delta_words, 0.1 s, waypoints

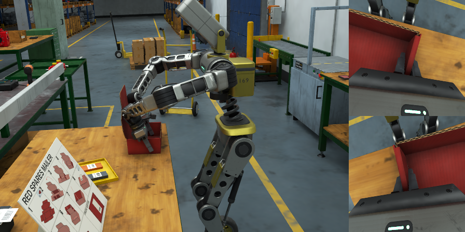R -146 690 1854, 39 92 0, 2 -1 -100, 9. L -137 687 1624, 41 91 3, 7 0 -100, 12. Base. Camera 1514, -1 31 95, 100 3 0

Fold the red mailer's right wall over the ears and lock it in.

R right 4 down 18 away 4 tipright 3 open 10 L left 1 down 4 away 1 tipright 1 close 1 B500500501
